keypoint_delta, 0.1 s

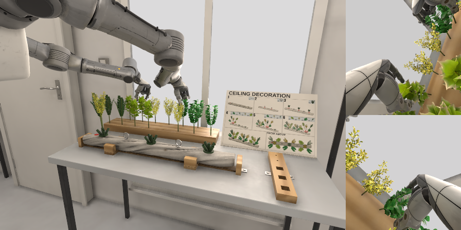R 60 268 1145, 24 97 -9, 33 0 94, 51, tips 11 5 134, 16 97 136, 6 47 80, -11 43 71. L -190 248 1236, -22 95 22, -71 0 -70, 32, tips 13 -15 134, 16 -80 135, 7 -47 80, -11 -44 71. Base. Camera 397, 0 27 96, 100 0 0

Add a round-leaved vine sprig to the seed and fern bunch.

R500500500499500496502500504t500500500i500500500m500500500r500500499 L500500500503500503497500497t501497500i500504500m500500500r500500500 B500500500
